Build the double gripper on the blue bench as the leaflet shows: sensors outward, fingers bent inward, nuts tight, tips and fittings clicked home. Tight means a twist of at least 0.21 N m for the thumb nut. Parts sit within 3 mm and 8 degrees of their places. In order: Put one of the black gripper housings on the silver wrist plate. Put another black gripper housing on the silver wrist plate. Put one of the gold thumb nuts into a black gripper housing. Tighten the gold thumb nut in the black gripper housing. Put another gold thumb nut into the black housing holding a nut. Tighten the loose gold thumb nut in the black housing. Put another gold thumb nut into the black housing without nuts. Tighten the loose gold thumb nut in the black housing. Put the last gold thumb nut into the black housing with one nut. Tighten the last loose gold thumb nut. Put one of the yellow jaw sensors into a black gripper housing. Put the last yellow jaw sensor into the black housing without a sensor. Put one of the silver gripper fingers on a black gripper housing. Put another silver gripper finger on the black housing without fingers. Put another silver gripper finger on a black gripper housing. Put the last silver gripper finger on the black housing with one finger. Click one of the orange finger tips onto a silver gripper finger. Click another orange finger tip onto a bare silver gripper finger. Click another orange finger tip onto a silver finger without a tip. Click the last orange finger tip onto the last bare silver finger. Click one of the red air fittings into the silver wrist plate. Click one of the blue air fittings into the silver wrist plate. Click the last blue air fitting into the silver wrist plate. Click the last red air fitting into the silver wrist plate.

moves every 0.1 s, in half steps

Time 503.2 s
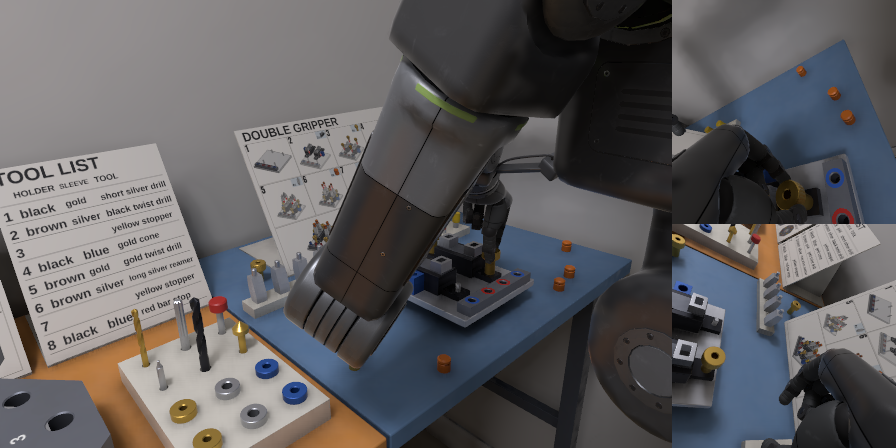C521 R548569479500600500403500477021t515522624i515573625m506544574r490540566l478539560e630533441 L559583431499600501449501414011t518470624i515434626m507456570r490458562l478459556e501559351

Lt496481494
Lt497480494i504521493
L499500498t498479494i503521492
Lt499478495i503522493
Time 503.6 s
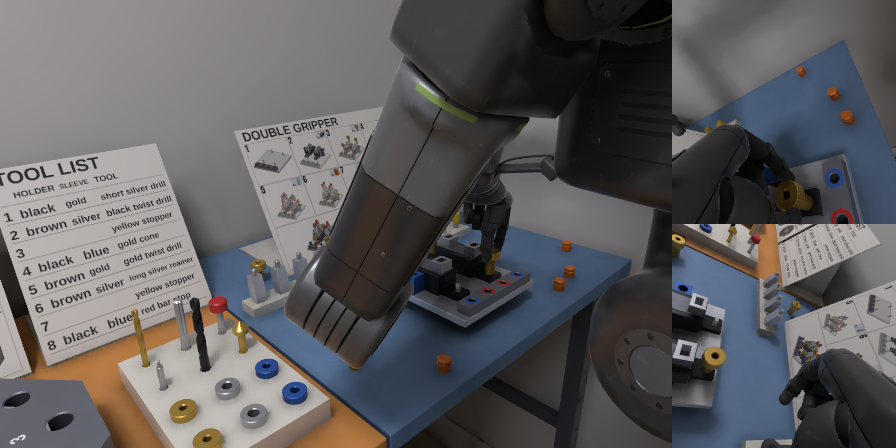C521 R548569479500600500403500477021t515522624i515573625m506544574r490540566l478539560e630533441 L560583431499600501449501414010t511470624i521435626m507456570r490458562l478459556e501559351

Lt501477495
Lt503476495i498521493
hold
Lt496499500i503500500
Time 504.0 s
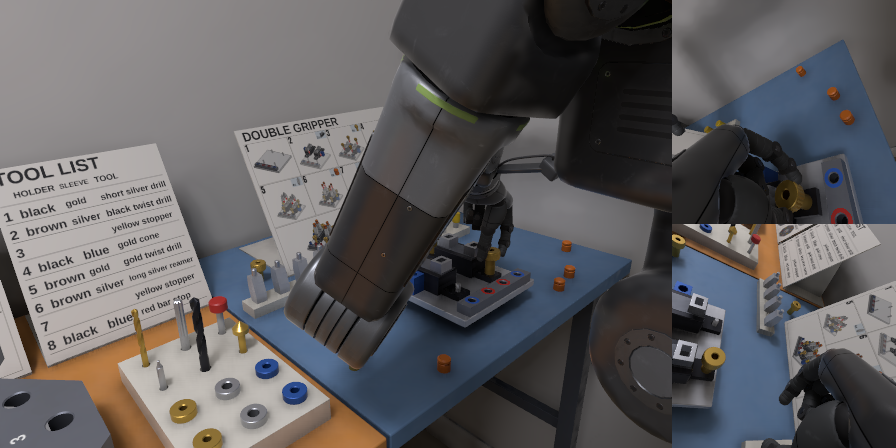C521 R548569479500600500403500477021t515522624i515573625m506544574r490540566l478539560e630533441 L559583430499600501449501414003t503466625i528440626m507456570r490458562l478459556e501559351

Lt495502500i505497500
Lt497503500i504496500
Lt503505500i497494500
Lt511507500i489493500
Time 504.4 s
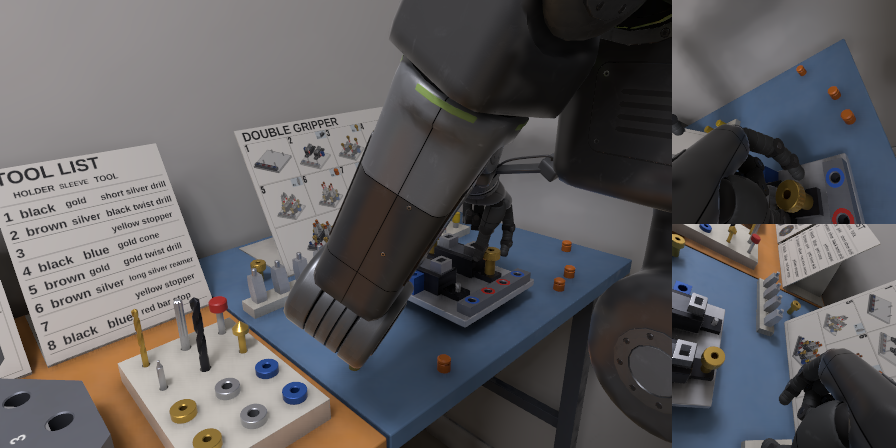C521 R548569479500600500403500477021t515522624i515573625m506544574r490540566l478539560e630533441 L559584431499600501449501414009t501469625i531435626m507456570r490458562l478459556e501559351

Lt516507500i484494500
Lt514503500i487498500
Lt508495499i494506499
Lt503485497i500516497
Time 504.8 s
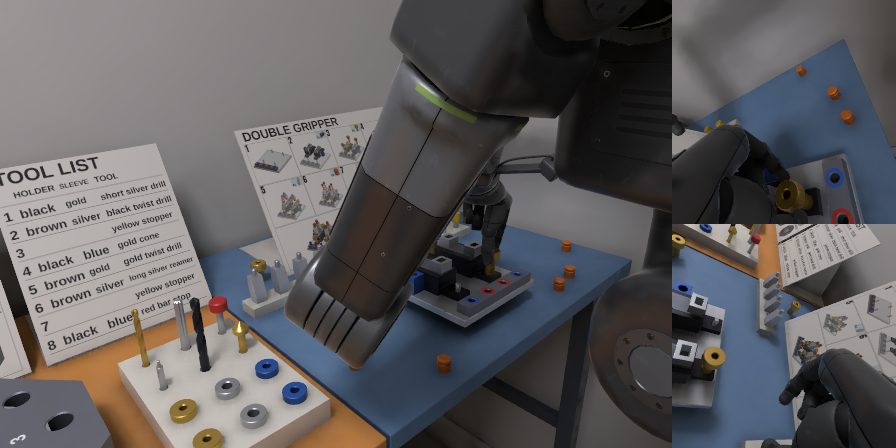C521 R548569479500600500403500477021t515522624i515573625m506544574r490540566l478539560e630533441 L559584431499600501449501414015t518474625i515431626m507456570r490458562l478459556e501559351

Lt501479495i503521495
Lt496482495i503520495
Lt496482494i504520494
Lt496481494i504520493
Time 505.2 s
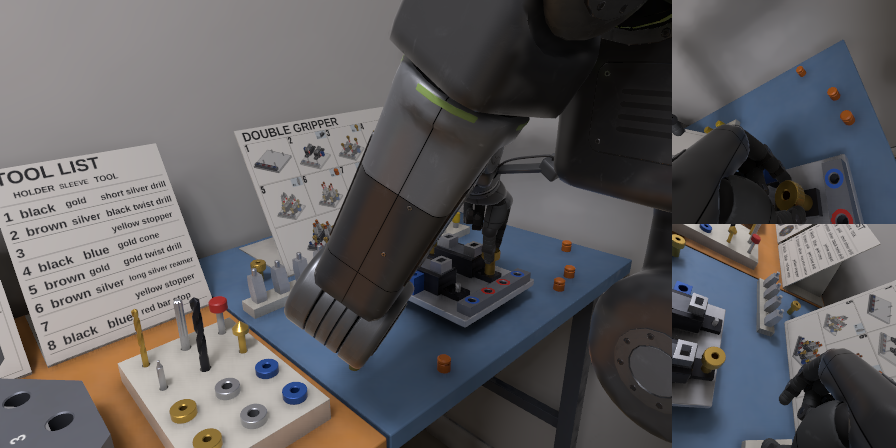C521 R548569479500600500403500477021t515522624i515573625m506544574r490540566l478539560e630533441 L560584431499600501449501414011t516471625i516434626m507456570r490458562l478459556e501559351

Lt497480494i504521493
Lt497479494i503521493
Lt498477494i503521493
hold
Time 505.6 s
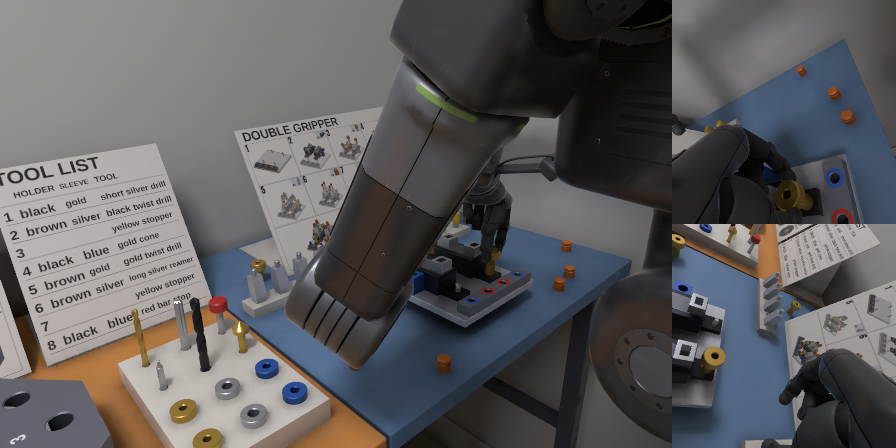C521 R548569479500600500403500477021t515522624i515573625m506544574r490540566l478539560e630533441 L559584431499600501449501414009t512470625i523435626m507456570r490458562l478459556e501559351

L499498498500500500500t499476495i500522493
Lt500476495
Lt491496499i505504499
Lt490498498i506500499
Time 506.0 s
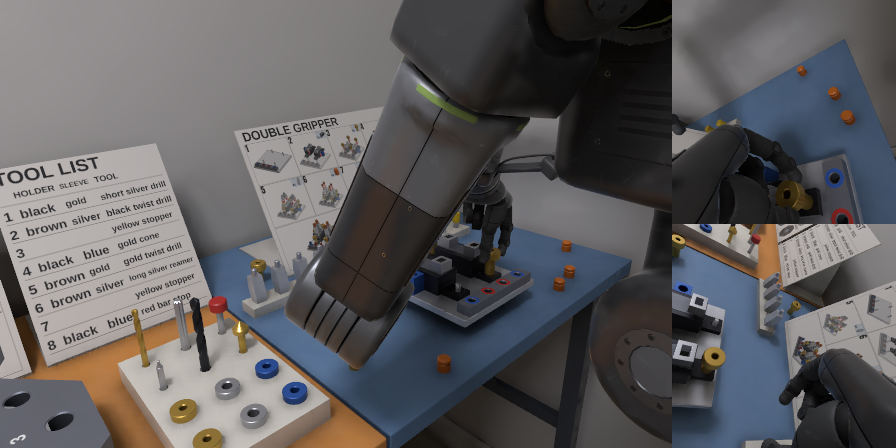C521 R548569479500600500403500477021t515522624i515573625m506544574r490540566l478539560e630533441 L559583431499600501450501414007t506469626i529438626m507456570r490458562l478459556e501559351

Lt490499498
Lt498502499i499496500
Lt507507500i492493500
Lt515507500i486492500
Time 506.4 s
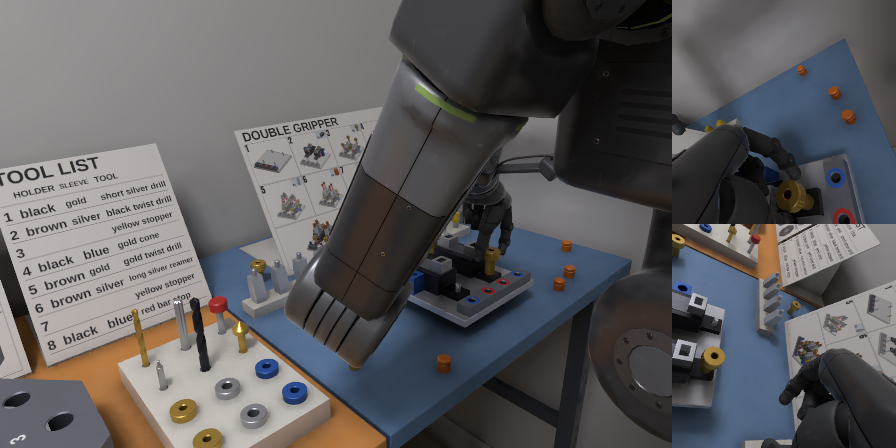C521 R548569479500600500403500477021t515522624i515573625m506544574r490540566l478539560e630533441 L559584431499600501450501414013t505472625i526433625m507456570r490458562l478459556e501559351

Lt516505500i485495500
Lt511499499i491502500
Lt505489498i498512498
Lt501481496i502520496
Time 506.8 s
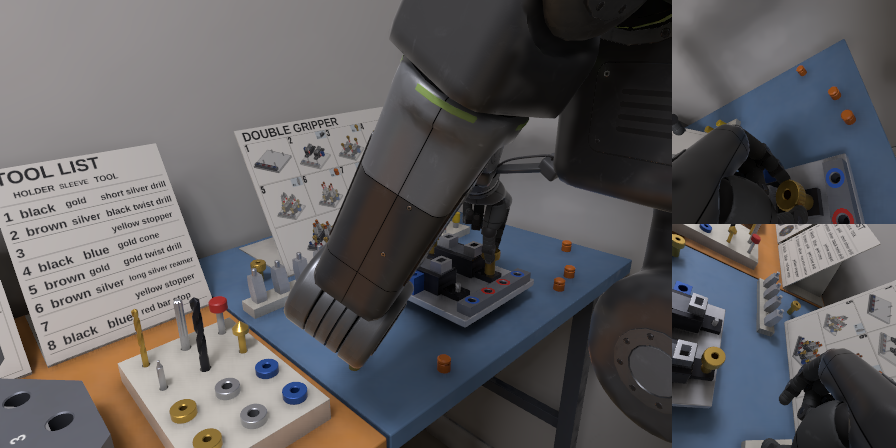C521 R548569479500600500403500477021t515522624i515573625m506544574r490540566l478539560e630533441 L559584431499600501449501414012t519471624i515433625m507456570r490458562l478459556e501559351

Lt496481495i503521494
hold
Lt496481495i504520494
Lt496480494i505520493
Lt496479494i505521493
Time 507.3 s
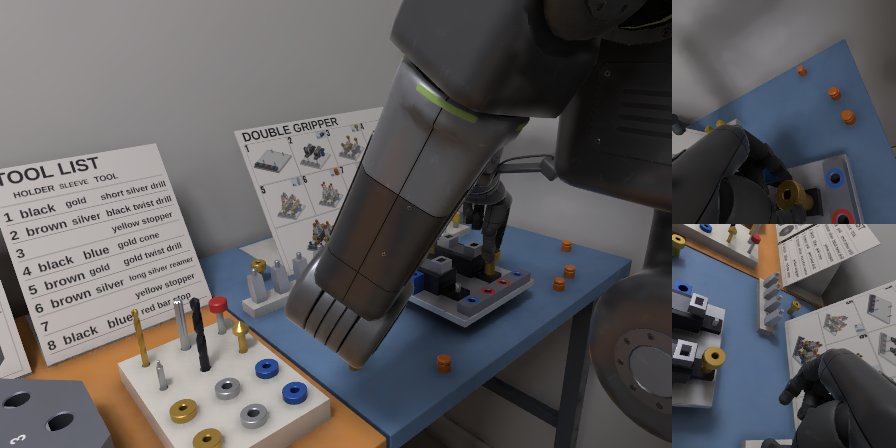C521 R548569479500600500403500477021t515522624i515573625m506544574r490540566l478539560e630533441 L559583431499600501450501414011t517470625i518434626m507456570r490458562l478459556e501559351

Lt496478494i504521493
Lt495477494i502521493
Lt496477494i501522493
Lt496476494
